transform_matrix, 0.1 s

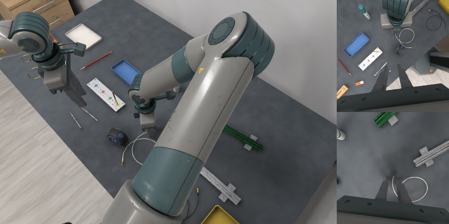R 488 -321 12, -1 0 -100, -100 4 1, 25. L 525 -129 228, 0 -9 -100, -100 -3 0, 32. Camera 46 -344 848, 52 -6 -85, -17 -99 -4
right matrix: -0.045 -0.999 -0.006 0.488 -0.999 0.045 0.001 -0.321 0.000 0.006 -1.000 0.012; gripper: 0.025
left matrix: 0.030 -1.000 0.004 0.525 -0.995 -0.031 -0.093 -0.129 0.094 -0.001 -0.996 0.228; gripper: 0.032

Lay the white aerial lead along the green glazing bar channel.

right matrix: -0.045 -0.999 -0.006 0.488 -0.999 0.045 0.000 -0.321 0.000 0.006 -1.000 0.012; gripper: 0.001
left matrix: 0.030 -1.000 0.004 0.525 -0.995 -0.031 -0.093 -0.129 0.093 -0.001 -0.996 0.228
